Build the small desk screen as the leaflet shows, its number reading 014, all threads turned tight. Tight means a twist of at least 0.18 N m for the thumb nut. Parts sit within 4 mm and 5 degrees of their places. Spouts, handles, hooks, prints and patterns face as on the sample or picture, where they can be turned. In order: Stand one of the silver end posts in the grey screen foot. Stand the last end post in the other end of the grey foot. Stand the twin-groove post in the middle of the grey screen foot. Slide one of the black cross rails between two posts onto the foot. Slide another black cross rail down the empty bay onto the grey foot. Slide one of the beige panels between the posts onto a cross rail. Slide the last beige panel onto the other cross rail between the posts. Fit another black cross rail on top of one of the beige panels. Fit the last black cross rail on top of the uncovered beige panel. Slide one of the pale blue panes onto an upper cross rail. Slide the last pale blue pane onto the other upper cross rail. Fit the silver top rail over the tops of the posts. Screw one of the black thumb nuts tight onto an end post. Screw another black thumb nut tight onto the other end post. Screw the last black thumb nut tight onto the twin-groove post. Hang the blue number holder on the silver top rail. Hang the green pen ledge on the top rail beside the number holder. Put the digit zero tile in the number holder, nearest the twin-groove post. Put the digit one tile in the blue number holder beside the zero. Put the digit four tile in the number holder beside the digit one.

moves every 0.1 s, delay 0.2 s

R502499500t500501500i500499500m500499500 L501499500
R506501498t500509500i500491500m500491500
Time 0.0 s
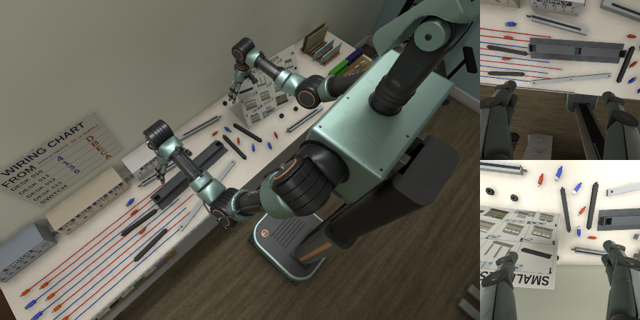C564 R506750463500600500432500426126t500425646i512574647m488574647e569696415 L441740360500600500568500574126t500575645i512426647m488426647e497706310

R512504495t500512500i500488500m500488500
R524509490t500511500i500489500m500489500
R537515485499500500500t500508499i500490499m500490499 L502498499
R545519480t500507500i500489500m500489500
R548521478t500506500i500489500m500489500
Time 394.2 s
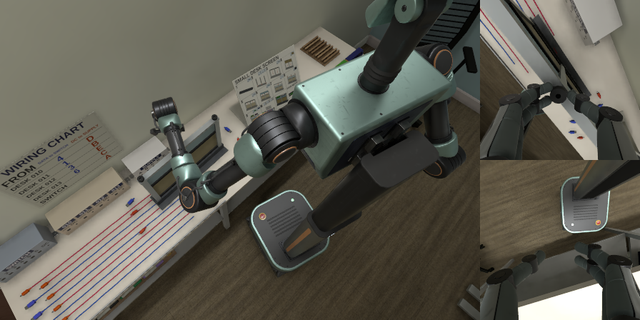C564 R624786406499600493412496453045t500469645i512530646m488530646e665696349 L440746388500600498485502599022t500520646i512481647m488480647e473699318

Lt500495498i500505498m500502499
L501499500500504500500t500495498m500502499
L501499499500523500500m500503499
L502499499500544500500t500494498i500506498
L502499499500555500500t500493498i500507498m500504499
L502499499500557500500t500492497m500505499
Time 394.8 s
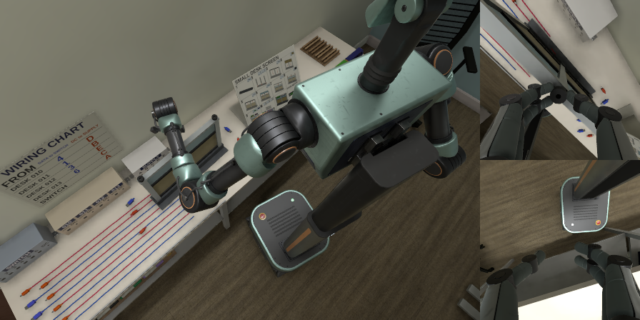C564 R624786406499600493412496453045t500469645i512530646m488530646e665696349 L440746387500600498506502600018t500517645i512482646m488483646e473699318

L502499499500557500500t500492497i500508498
L501499499500557500500t500491497
L501499499500558500500t500492497m500505498
L501499498500558500500i500506498
L501499498500558500500t500493498m500504499
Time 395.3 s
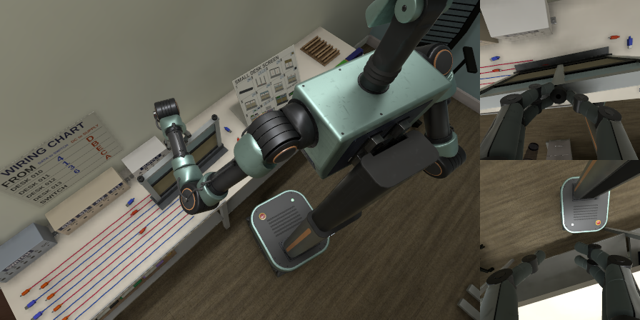C564 R624786406499600493412496453045t500469645i512530646m488530646e665696349 L441747387498600499589502546017t500517645i512483646m488483646e474699316

L500499499500558500500t500494498i500505498m500503499
L500499499500558500500
L500499499500558499500t500494498i500504499m500502499
L500499499500558499500
L500499499500558500500
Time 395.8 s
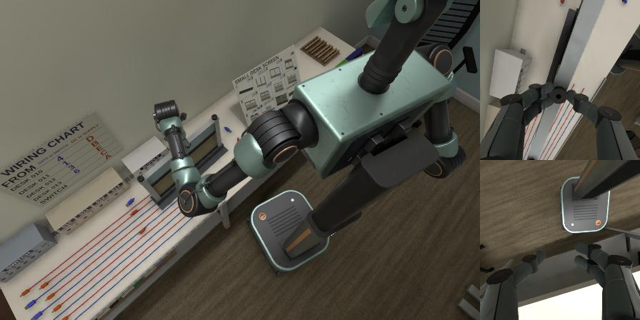C564 R624786406499600493412496453045t500469645i512530646m488530646e665696349 L441747387498600501585502447017t500517645i512483646m488483646e473698314

L500499499500557500500
L500499500500558500500
L500499500500558500500
L500499500500557500500
L500499501500558500500
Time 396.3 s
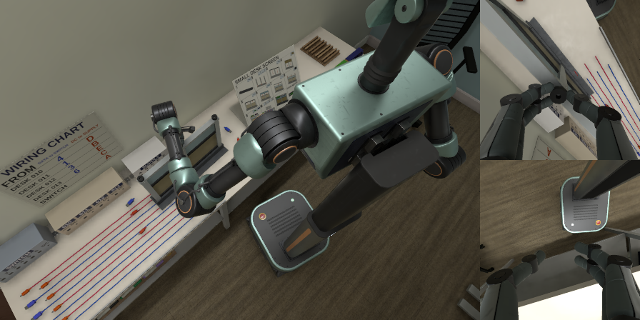C564 R624786406499600494412496453045t500469645i512530646m488530646e665696349 L440747386501600502497502400017t500517645i512483647m488483646e472696313

L500499501500559500500
L501499501500558500500
L501499501500557500500
L501498501500557500500
L501498501500557500500
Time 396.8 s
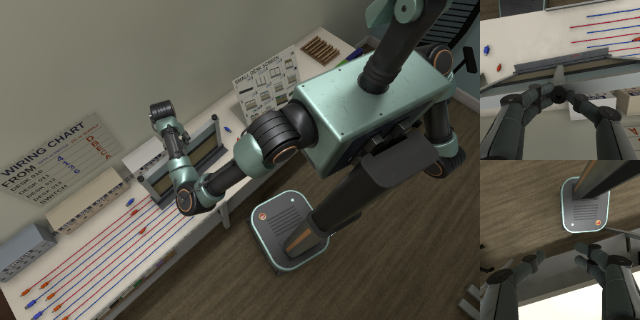C564 R624786406499600494412496453045t500469645i512530646m488530646e665696349 L440747387502600500412502453017t500517645i512483647m488483646e472697314

L502499501500558500500
L502499501500557500500
L502499501500557500500
L502498501500554500500t500496499i500504499m500502500
L502498501500537500500t500499500i500501500m500501500
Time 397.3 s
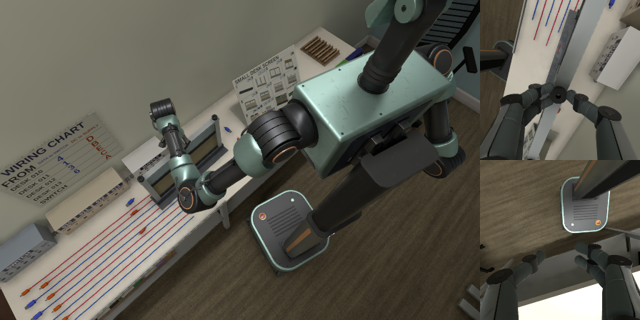C564 R624786406499600493412496453045t500469645i512530646m488530646e665696349 L440747387502600498415503552017t500517645i512483647m488483646e472698317

L502499500500517500500t500501500i500499500m500499500
Lt500502500i500498500m500498500
Lt500504500i500497500m500496500
Lt500504500i500496500m500495500
Lt500505500i500495500
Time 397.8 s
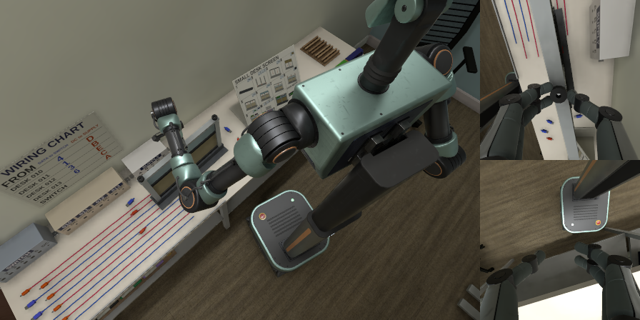C564 R624786406499600493412496453045t500469645i512530646m488530646e665696349 L440747387501600498446503584020t500519646i512481647m488482646e473699318

hold
L500499500500496500500i500498500
L500499500500477500500
L500499499500456500500m500499501
L500499498500444500500
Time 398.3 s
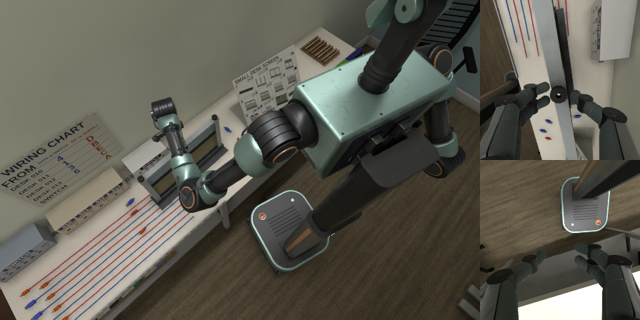C564 R624786406499600493412496453045t500469645i512530646m488530646e665696349 L440747387501600498441503581031t500524646i512476647m488477646e473699318

L501499498500442500500m500499500
L501498499500441501500
L501498499500443501500
L501499499500442500500
L501499499500443500500
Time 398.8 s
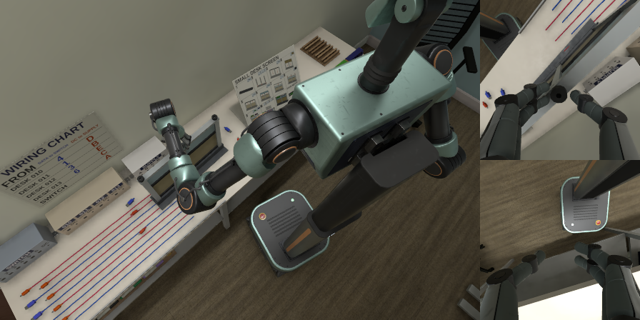C564 R624786406499600493412496453045t500469645i512530646m488530646e665696349 L440746387502600500400502494031t500524646i512476647m488476646e472697316

L501499499500442500500
L502499499500442500500
L502499499500442500500
L502499499500443500500
L502499499500442500500
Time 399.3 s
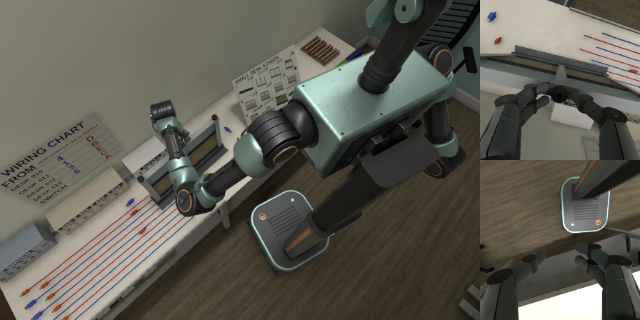C564 R624786406499600493412496453045t500469645i512530646m488530646e665696349 L440746387502600502454502411031t500524646i512476647m488476646e471696314

L502499500500442500500
L502499500500443500500
L502499500500442500500
L502499500500442501500
L501499501500442501500
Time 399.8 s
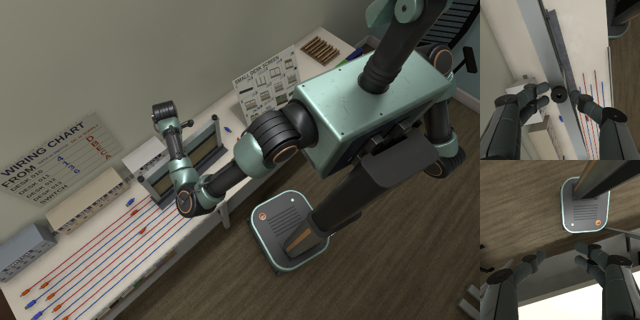C564 R624786406499600493412496453045t500469645i512530646m488530646e665696349 L441746387500600502554502416031t500524646i512476647m488476646e472696313

L501499501500442500500
L501499501500443500500
L501499501500443500500
L501499501500442500500
L500499500500442500500
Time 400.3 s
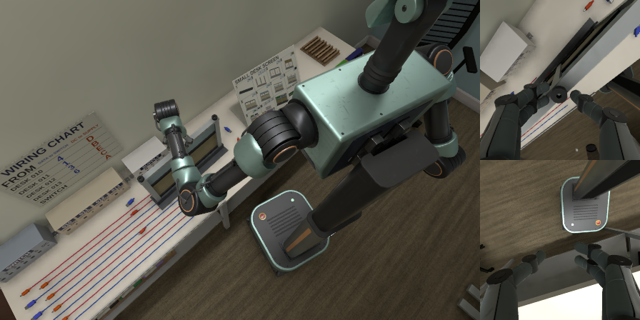C564 R624786406499600493412496453045t500469645i512530646m488530646e665696349 L441746387498600500600502504031t500524646i512476647m488476646e473698315

L500499500500442500500
L500499500500443501500
L500499500500442501500
L501499500500442500500
L501499500500447500500t500496500i500505499m500504500
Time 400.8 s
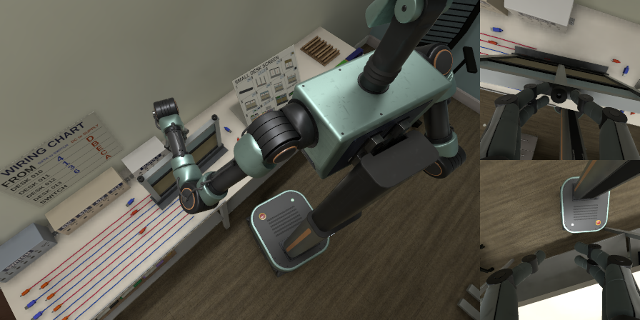C564 R624786406499600493412496453045t500469645i512530646m488530646e665696349 L440746387499600498546502589031t500524646i512476647m488476646e473699317

L500499500500465500500t500495500i500506499
L500499500500483500500t500495500i500506500m500504500
L501499500500495500500t500496500i500504500m500504500
L501499500t500498499i500501500m500501500
Lt500491497i500506498m500506498
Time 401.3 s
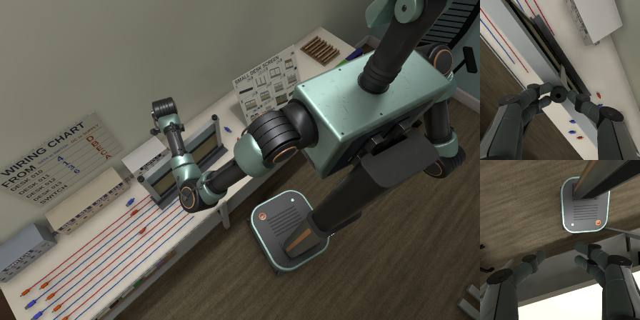C564 R624786406499600493412496453045t500469645i512530646m488530646e665696349 L440746387500600498484502599022t500520646i512481647m488480646e473699318

Lt500489496i500508497m500508498
L501499499500504500500t500492498i500506498m500505499
L501498499500523500500t500492497i500507498m500506498
L502498499500545500500
L502499499500555500500
L502499499500558500500t500492497
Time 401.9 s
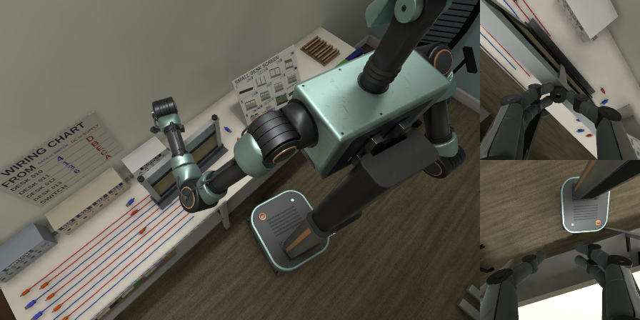C564 R624786406499600493412496453045t500469645i512530646m488530646e665696349 L440746388500600497505502600018t500517645i512483646m488482646e473699318

L502498499500558500500
L501498499500558500500t500491497i500507498m500507498
L501499499500558500500
L501499498501557500500
L501498498501558500500m500506498
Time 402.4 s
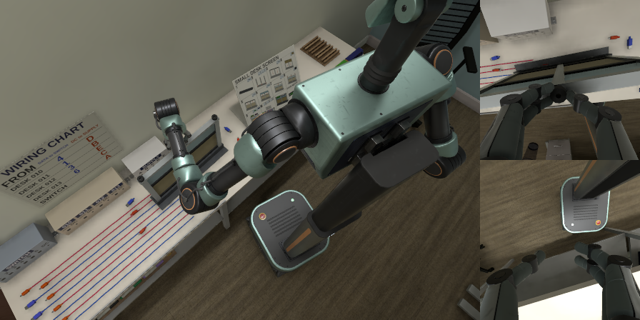C564 R624786406499600493412496453045t500469645i512530646m488530646e665696349 L441746387498600499589502546017t500517645i512483646m488482646e474699316

L500498498500558500500
L500499499500558500500t500492497i500506498m500505499
L500499499500558500500
L500499499500557500500i500505498
L500499499500557500500t500493497
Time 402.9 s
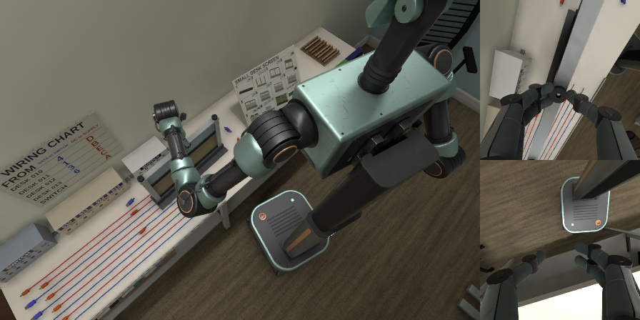C564 R624786406499600493412496453045t500469645i512530646m488530646e665696349 L441746387499600502584502446018t500517645i512483646m488482646e472697313

L500499500500558500500t500493498
L500499500500557500500m500504499
L500498500500558500500
L500499500500559500500
L500499501500557500500t500494498i500504499
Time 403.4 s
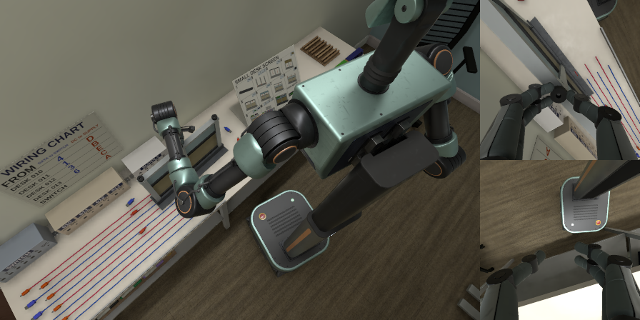C564 R624786406499600494412496453045t500469645i512530646m488530646e664696349 L440746386500600502508502400018t500518645i512483646m488482646e472696313

L501499501500558500500
L501499501500558500500t500495498
L501499501500557500500m500503499
L501499501500559500500i500503499
L501499501500558500500
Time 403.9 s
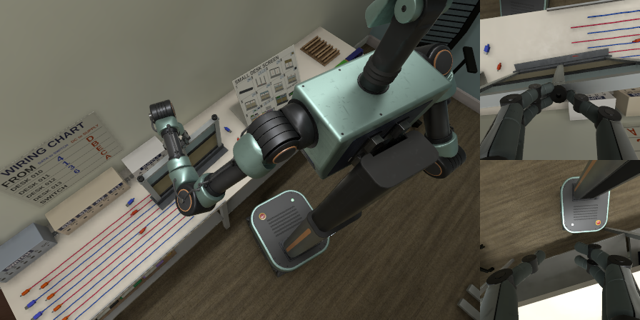C564 R624786406499600494412496453045t500469645i512530646m488530646e664696349 L440746387502600501412502453018t500518646i512483646m488482646e471697314

L502499501500558500500
L502499501500558500500t500494498i500504499
L502499501500558500500m500504499
L502498501500555500500t500495498i500503499m500503499
L502498500500537500500t500499500i500501500m500501500
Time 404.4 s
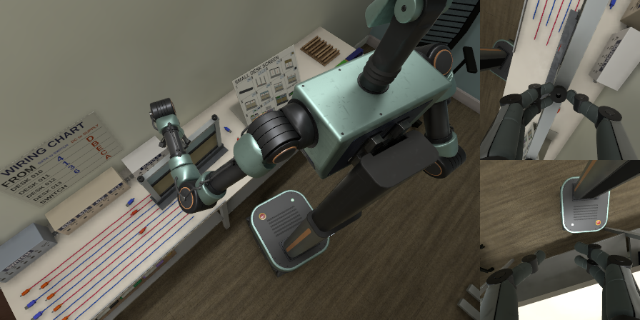C564 R624786406499600493412496453045t500469645i512530646m488530646e664696349 L440746387502600498409503542018t500518645i512483646m488482646e472698317

L501499500500517500500t500501500i500499500m500499500
Lt500502500i500498500m500498500
Lt500504500i500497500m500496500
Lt500505500i500496500m500495500
Lt500505500i500496500m500496500
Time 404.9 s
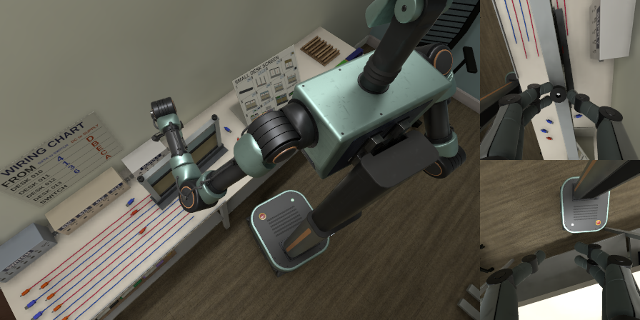C564 R624786406499600493412496453045t500469645i512530646m488530646e665696349 L440746387501600498445503584022t500520646i512481647m488481647e473699318

hold
L501499499500497500500
L501499499500477500500
L501499499500456500500
L500499499500446500500
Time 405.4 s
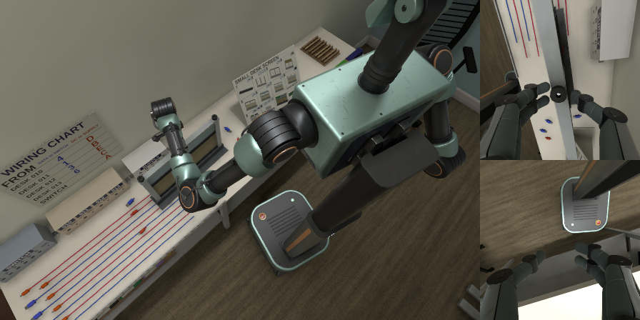C564 R624786406499600493412496453045t500469645i512530646m488530646e665696349 L440746387502600498441503581031t500525646i512477647m488476647e473699318

L500499499500443501500
L500499499500443501500
L501498499500444500500
L501498498500443500500
L502499498500442500500
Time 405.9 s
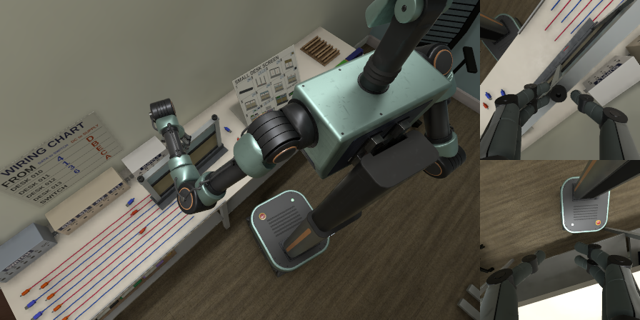C564 R624786406499600493412496453045t500469645i512530646m488530646e665696349 L440746387502600500400502496032t500525646i512477647m488476647e472698316

L502500499500443500500
L501499499500442500500
L501499499500442500500
L502499499500443500500
L503499500500444500500
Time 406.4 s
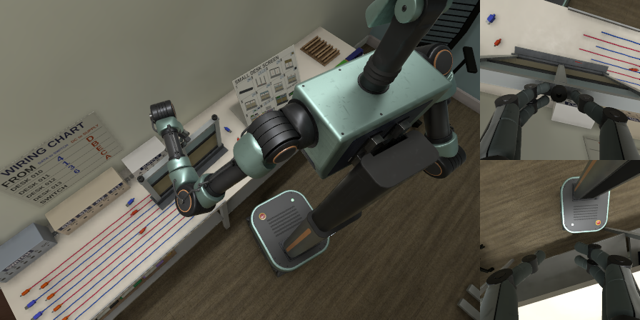C564 R624786406499600493412496453045t500469645i512530646m488530646e665696349 L440746386502600502453502412032t500525646i512477647m488476647e471696314

L502499500500443500500
L502499500500442500500
L502499500500442500500
L502499501500443501500
L501499501500443501500
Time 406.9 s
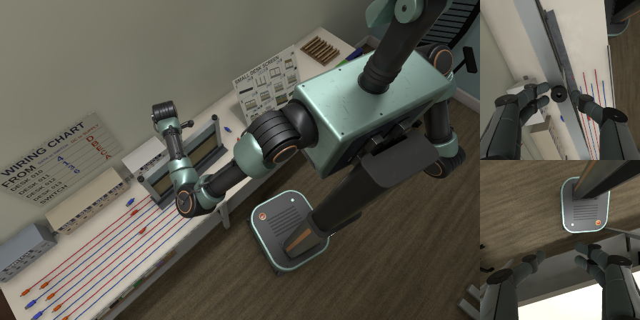C564 R624786406499600493412496453045t500469645i512530646m488530646e665696349 L441746387500600502551502414032t500525646i512477647m488476647e472696313

L501499501500443500500
L501499500500447500500t500495500i500505500m500504500
L501499500500464500500i500506500m500505500
L501499500500484500500t500495500m500505500
L501499500500495500500t500499500i500501500m500501500
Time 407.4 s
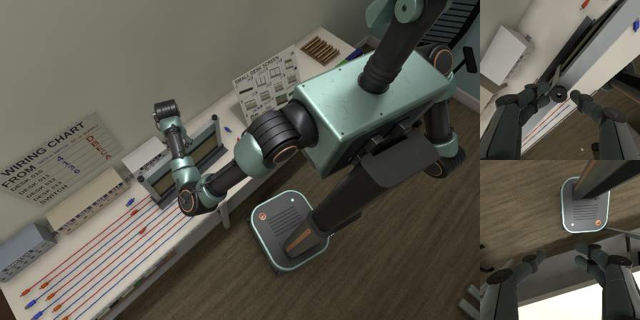C564 R624786406499600493412496453045t500469645i512530646m488530646e665696349 L441746387498600500600502495028t500523646i512479647m488478647e473698314

Lt500493498i500505498m500505498
Lt500498500i500502500m500503500
Lt500495498i500505499m500504499
L501499499500504500500t500490497i500508498m500508498
L501499499500523500500t500488496i500509497m500509497
L501499499500544500500t500490496i500507497m500508497
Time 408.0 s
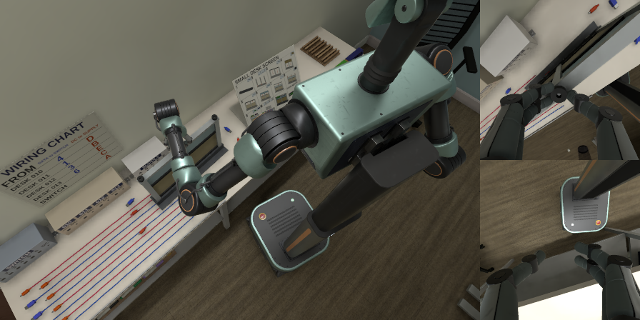C564 R624786406499600493412496453045t500469645i512530646m488530646e665696349 L441746387498600500600502503019t500518645i512483647m488482647e473698315

L500499499500555500500t500491497i500507498m500507498
L500499499500558500500t500493497i500505498m500506498
L500499499500558500500t500494498i500504499m500505499
L500499499500558500500t500495498m500504499
L500499499500559500500
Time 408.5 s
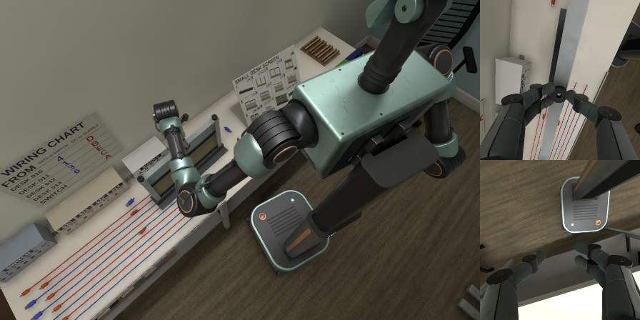C564 R624786406499600494412496453045t500469645i512530646m488530646e665696349 L441746387499600501576502435016t500517645i512485646m488483646e472697313

L500499499500558500500t500496499i500504499
L500499500500558500500i500503499m500504499
L499499500500558500500
L500499500500558500500m500503499
L500499501500557500500t500496499
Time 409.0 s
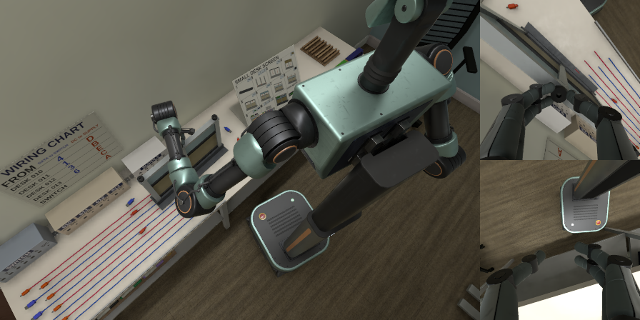C564 R624786406499600493412496453045t500469645i512530646m488530646e665696349 L440746386501600502483502402017t500518645i512484647m488483646e471696313

L500499501500557500500t500497499i500503499
L500499501500557500500i500502499m500502499
L501499501500559500500t500497499
L501499501500558500500
L501499501500558500500
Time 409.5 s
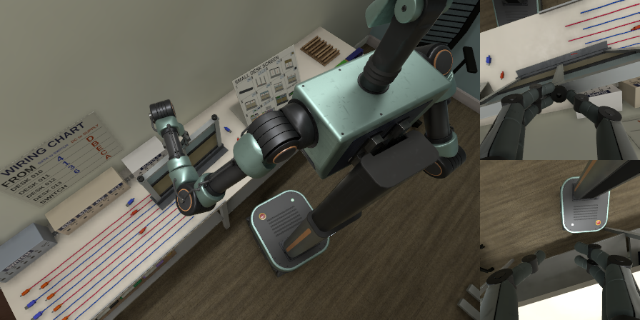C564 R624786406499600494412496453045t500469645i512530646m488530646e665696349 L440746387502600500406502465018t500518646i512484647m488482647e472697315

L502499501500557500500t500495498i500503499m500503499
L502499501500558500500i500505499
L502499501500554500500t500496499i500504499
L501499500500536500500t500499500i500501500m500501500
L501499499500516500500t500501500i500500499m500498500
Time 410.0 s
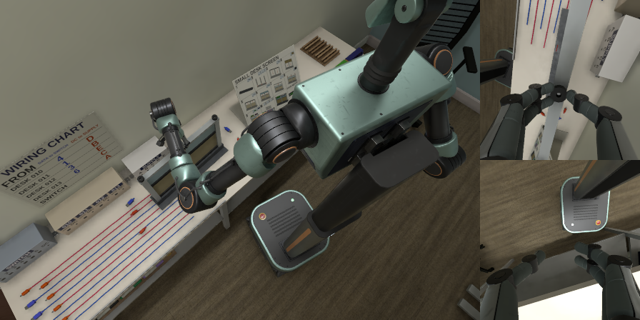C564 R624786406499600493412496453045t500469645i512530646m488530646e665696349 L440746387502600498423503564017t500518645i512483647m488484646e473698317

L500499499500505500500t500502500i500499499m500497500
Lt500503500i500497500m500496500
Lt500504500i500496500m500495500
Lt500505500i500495500
hold
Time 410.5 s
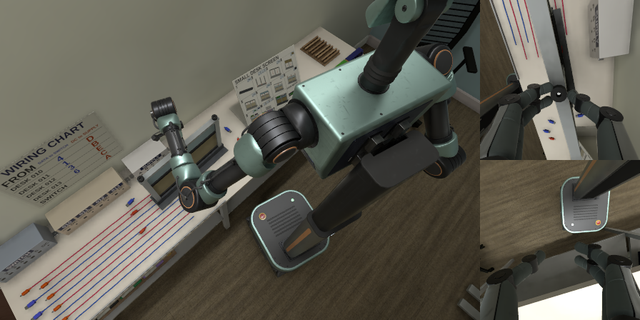C564 R624786406499600493412496453045t500469645i512530646m488530646e665696349 L440746387501600498448503586022t500520646i512481646m488481646e473699318

L501499499500496500500t500502500i500498500
L501499499500478500500m500499500
L501500499500458501500
L500500499500448501500
L500499498500445500500
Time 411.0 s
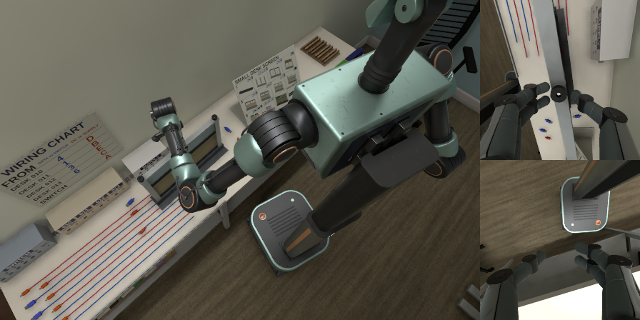C564 R624786406499600493412496453045t500469645i512530646m488530646e664696349 L440746387502600498444503583031t500525646i512476646m488477646e473698318

L501499498500446500500
L501499498500444500500
L502499499500445500500
L502499499500445500500
L502499499500445500500
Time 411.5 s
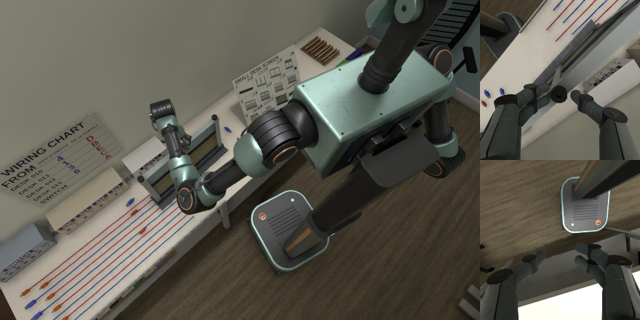C564 R624786406499600493412496453045t500469645i512530646m488530646e665696349 L440747387503600500400503493031t500525646i512476646m488477646e472697316

L501499499500445500500
L502499499500446500500
L502499500500445500500
L502499500500445500500
L502499500500445500500
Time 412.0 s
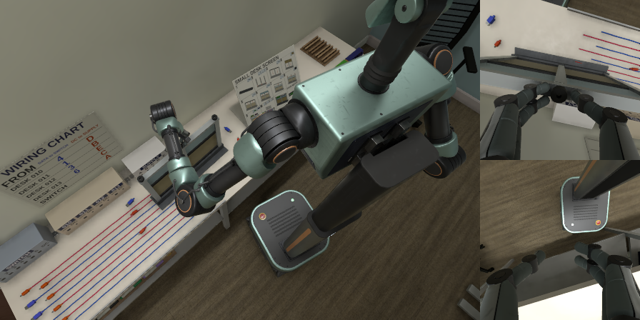C564 R624786406499600493412496453045t500469645i512530646m488530646e665696349 L440746386502600502451502413031t500525646i512476646m488477646e471696313

L502500500500445500500
L502500501500446500500
L502499501500446500500
L501499501500446501500
L501499501500446501500
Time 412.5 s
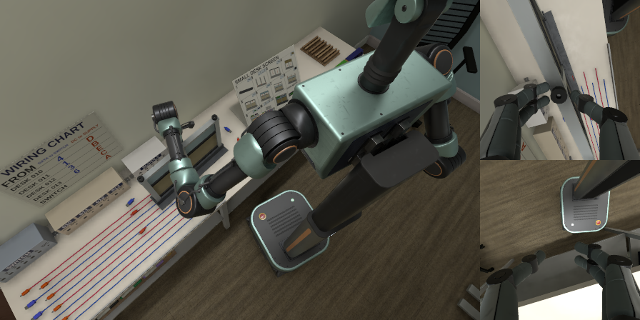C564 R624786406499600494412496453045t500469645i512530646m488530646e665696349 L441747387500600502547502412031t500525646i512476646m488477646e472697313

L501499501500448500500t500495500i500504500m500503500
L501499500500466500500i500505500m500504500
L501499500500485500500t500494500
L501499500500495500500t500496500i500505500m500504500
Lt500499499i500501500m500499500
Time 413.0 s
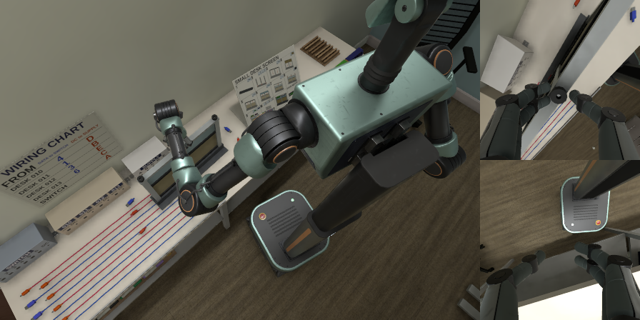C564 R624786406499600493412496453045t500469645i512530646m488530646e665696349 L441747387498600501598502479026t500522646i512479646m488478646e473698314

Lt500494498i500504499m500504499
Lt500488495i500508497m500508497
L500499499500503500500m500508498
L500500499500519500500
L500500498500534500500t500488495i500508497m500509497
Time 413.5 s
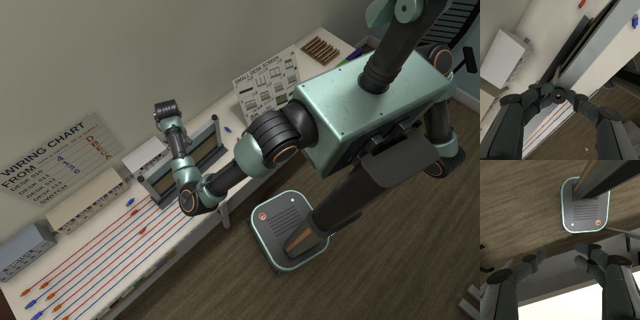C564 R624786406499600493412496453045t500469645i512530646m488530646e665696349 L441747387498600501598502483017t500517645i512484646m488481646e473698315

L501500498500528500500t500480491i500515494m500516494
L500499498500514500500t500472485i500520491m500522490
Lt500471484i500523490m500523490
Lm500523490
L501499500
